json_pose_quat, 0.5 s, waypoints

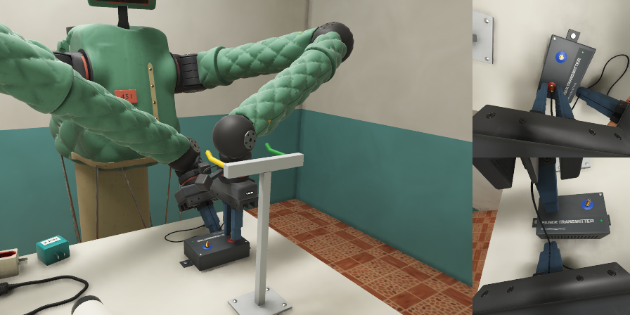R 641 -39 820, 62 6 -78, 9 -100 0, 0. L 718 -51 855, 0 0 -100, -100 6 0, 16. Camera 1289 -500 1220, -75 60 -27, 62 79 2
{"right": {"position": [0.641, -0.039, 0.820], "rotation": [0.015, -0.942, -0.043, -0.331], "gripper": 0.000}, "left": {"position": [0.718, -0.051, 0.855], "rotation": [0.000, -0.684, 0.729, 0.001], "gripper": 0.016}}

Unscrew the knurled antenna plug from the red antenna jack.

{"right": {"position": [0.640, -0.039, 0.821]}, "left": {"position": [0.717, -0.051, 0.855], "rotation": [0.000, -0.622, 0.783, 0.001], "gripper": 0.006}}
